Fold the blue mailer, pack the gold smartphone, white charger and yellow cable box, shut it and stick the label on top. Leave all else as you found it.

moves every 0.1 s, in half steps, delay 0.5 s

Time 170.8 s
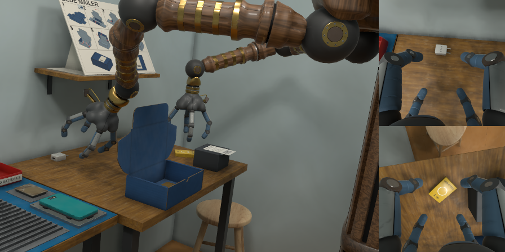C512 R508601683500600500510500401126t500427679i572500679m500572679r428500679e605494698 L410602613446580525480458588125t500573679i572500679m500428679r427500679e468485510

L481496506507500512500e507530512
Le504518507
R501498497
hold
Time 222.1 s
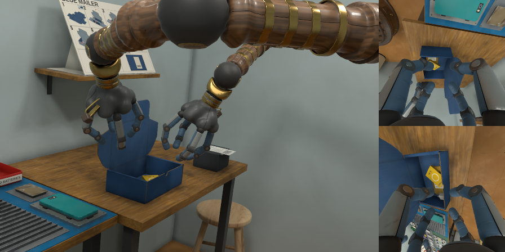C512 R499585565458590509518518403060t500460679i539500679m500540679r460500679e586479631 L453570535508588546411527464060t500540679i540500679m500460679r461500679e500489414

R490444584481502499500
R490444584481504499500
R490444584483504498500 L503498501501500502500
R492446583483502498500
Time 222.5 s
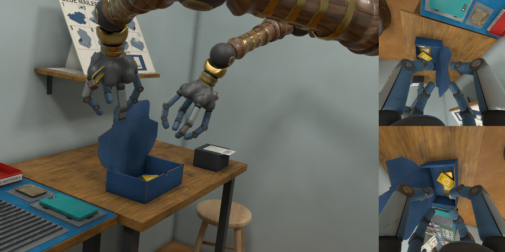C512 R497573583459591497517504402060t500460679i539500679m500540679r460500679e601473644 L450551536498588547414523455060t500540679i540500679m500460678r461500679e502474413

R494448579483502498500e525526516
R494460563487502501500e514516508
R496472541491502500500
R499486519
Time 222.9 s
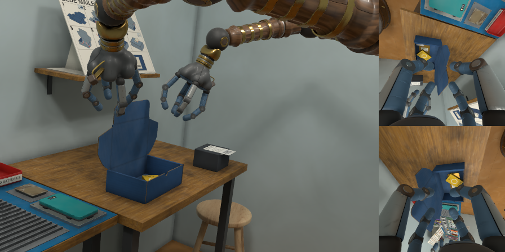C512 R494560601460590485514490402060t500460679i539500679m500540679r460500679e615473653 L449550537498588547414522455060t500540679i540500679m500460679r461500679e502473413

hold
R503500498500500500500 L503498498
hold
L506498499
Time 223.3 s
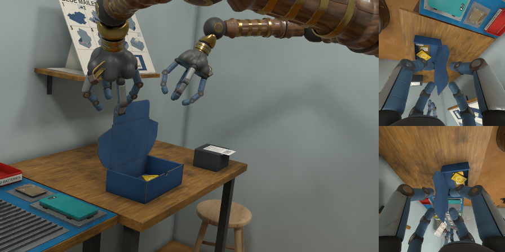C512 R492551616460588475513479403060t500460679i539500679m500540679r460500679e622476657 L450550537498588547414522455060t500540679i540500679m500460679r461500679e502473413

L515498494
R503498501 L529498486
L548498475e512488473
L565498465e520480461
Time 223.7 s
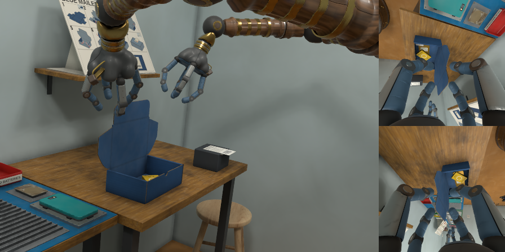C512 R492550618460588474513477403060t500460679i539500679m500540679r460500679e622477657 L450549537498588547414522455060t500540679i540500679m500460679r461500679e502473413

L574496460e524480457
L572498464e523486459
L554498474
L537498484
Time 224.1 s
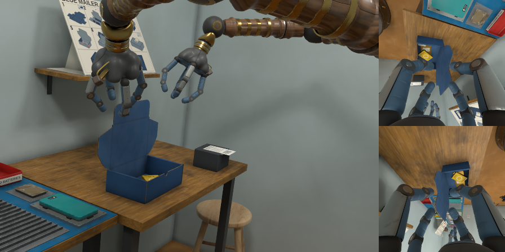C512 R491550618460588474513477403060t500460679i539500679m500540679r460500679e622477657 L454550535498588547414522455060t500540679i540500679m500460679r461500679e503472410

L518500492
hold
hold
hold
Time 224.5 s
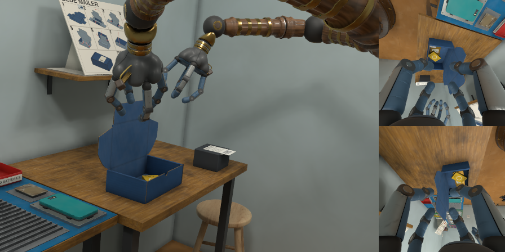C512 R492549618460588474513478403060t500460679i539500679m500540679r460500679e622477657 L469549527497588547414522454060t500540679i540500679m500460679r461500679e509466399

L504496500t500487500i511500500m500508501r489500500
Lt500489503i519500504r482500503
Lt500489502i519500504m500508501r481500504
Lt500486500i520500503m500508501r481500503
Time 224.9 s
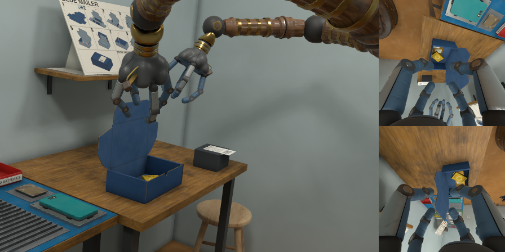C512 R491550618460588474513478403060t500460679i539500679m500540679r460500679e622477657 L472550525498588547414522454060t500540679i540500679m500460679r461500679e511466396

Lt500486497i520500501m500508500r480500501
Li520500500m500508500r480500500
Li520500499m500508500r480500499
Lt500499500i520500498m500508500r480500498
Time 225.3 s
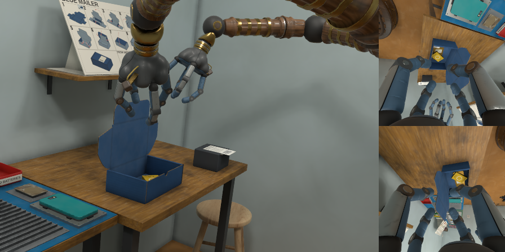C512 R492549618460588474513478403060t500460679i539500679m500540679r460500679e622477657 L472549525498588547414522455044t500530681i552500681m500466680r449500680e511466396

Li520500497m500510499r480500497
Li520500496m500507498r480500496
Li520500495r480500495
Li520500493r480500494
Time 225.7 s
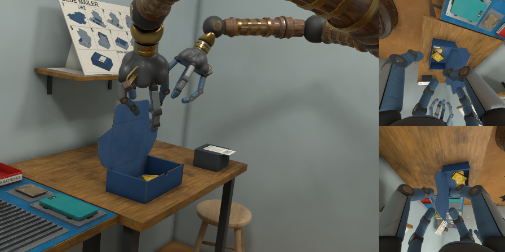C512 R491550618460588474513478403060t500460679i539500679m500540679r460500679e622477657 L472549525498588547414522455021t500515679i576500683m500475680r425500683e511466396

Li519500492r481500493
L511502503500494496500i519500491r481500491
L523508508500486491500i519500490r481500490
L538514515499480487500i517500490r483500490e492490518
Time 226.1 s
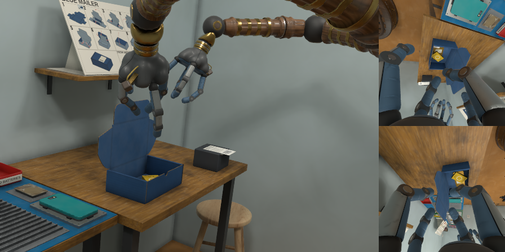C512 R491550618460588474513478403060t500460679i539500679m500540679r460500679e622477657 L472549525498588547414522455011t500515679i600500680m500484679r401500679e511466396

L547516522499474482500i514500491r488500493e489488525
L549516525499470478500r491500495e487488530
L547516526499470478500r494500497e485494531
L544516528498470480500e485494531
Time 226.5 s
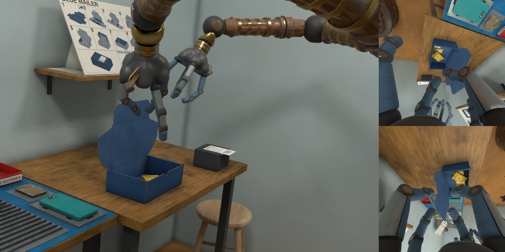C512 R491550618460588474513478403060t500460679i539500679m500540679r460500679e622477657 L473550526498588547416524452010t500515679i624500671m500485679r378500671e511466396

L542514529498470480500e484496537
L538512531499470478500e484498537
L537510532499470478500e484498537
L532512532500470479500e484500537
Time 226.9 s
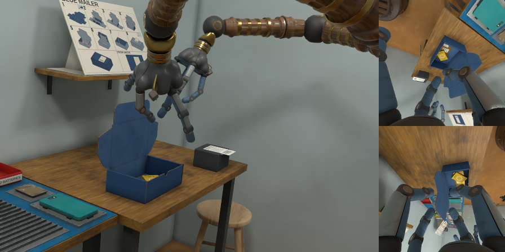C512 R492550618460588474513478403060t500460679i539500679m500540679r460500679e622477657 L482554530502589546432535435010t500515679i639500661m500485679r362500662e510462400

L530512533500470479500e484504537
L527510535500470479500e484504541
L524510535500470479500e484506541
L521510537500472479500e484508541
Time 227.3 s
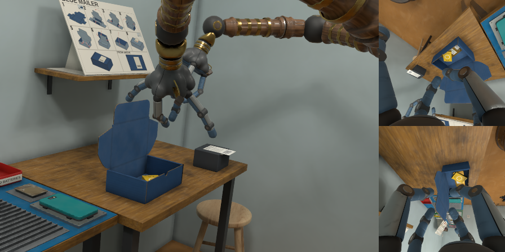C512 R491550618460588474513478403060t500460679i539500679m500540679r460500679e622477657 L491557537505589546456543422010t500515679i640500661m500485679r359500661e507460407

L518510536499472478500
L513510536499470478500
L509510536500470479500
L508510535500470479500
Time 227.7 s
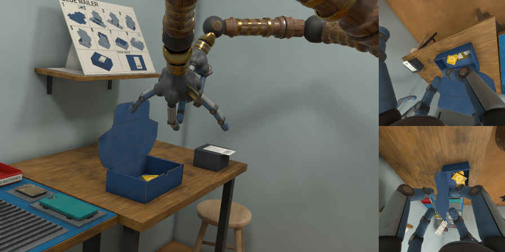C512 R492550618460588474513478403060t500460679i539500679m500540679r460500679e622477657 L497560545508588547483548414010t500515679i640500661m500485679r359500661e505459415

L505510534500470479500e489508541
L501512534498470480500e489510541
L499512535498470480500e488516536
L495514532500470479500e489520534
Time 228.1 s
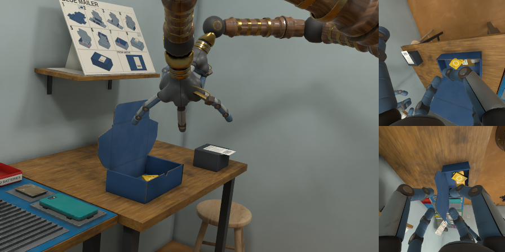C512 R492550618460588474513478403060t500460679i539500679m500540679r460500679e622477657 L500563553512586549511548413010t500515679i640500661m500485679r359500661e502460423

L492514530500470479500
L489514529500470479500
L488516527500470479500
L487518526500470479500
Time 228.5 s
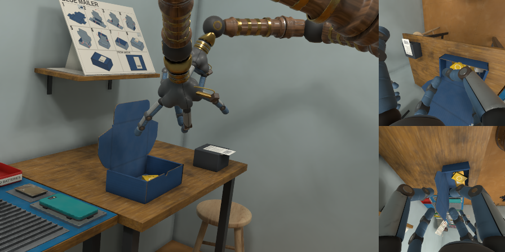C512 R492550618460588474513478403060t500460679i539500679m500540679r460500679e622477657 L501566561514585551539542418010t500515679i640500661m500485679r359500661e500461430

L482518524501470481500
L481520522499470482500e493522529
L480524518499472482500e493524529
L479532516499480487500
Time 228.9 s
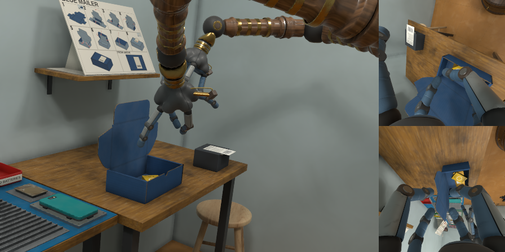C512 R492550618460588474513478403060t500460679i539500679m500540679r460500679e622477657 L498569569516583554563533430010t500515679i640500661m500485679r359500661e498464437

L480542514501488493500
L480550509
L482550508
L488540507e496540518
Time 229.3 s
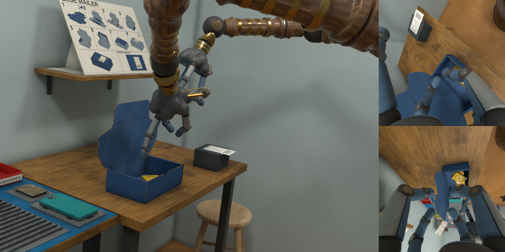C512 R492550618460588474513478403060t500460679i539500679m500540679r460500679e622477657 L494574574516581557582521446010t500515679i640500661m500485679r359500661e496468441

L493526504
L498510501
hold
L501498497
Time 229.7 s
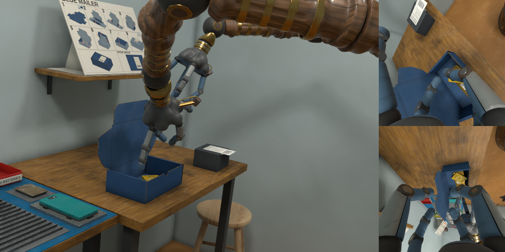C512 R492550618460588474513478403060t500460679i539500679m500540679r460500679e622477657 L489584577516580558587516453010t500515679i640500661m500485679r359500661e495477445

hold
hold
hold
hold
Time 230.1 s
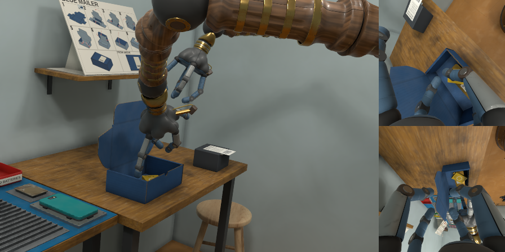C512 R492549618460588474513478403060t500460679i539500679m500540679r460500679e622477657 L487589578516580558587517453010t500515679i640500661m500485679r359500661e494483447

L502498499
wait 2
Lt500511499
hold
Lt500527508
Lt500530508
Lt500531506
Lt500532502
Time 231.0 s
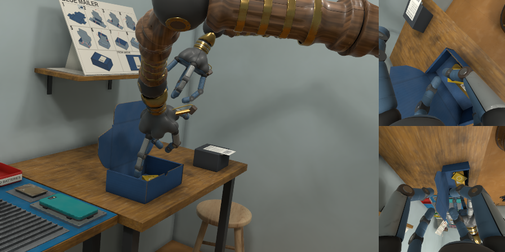C512 R492550618460588474513477403060t500460679i539500679m500540679r460500679e622477657 L487589578516580558587517453010t500515679i640500661m500485679r359500661e494482447

Lt500531500
Lt500530498
Lt500526495
Lt500523494
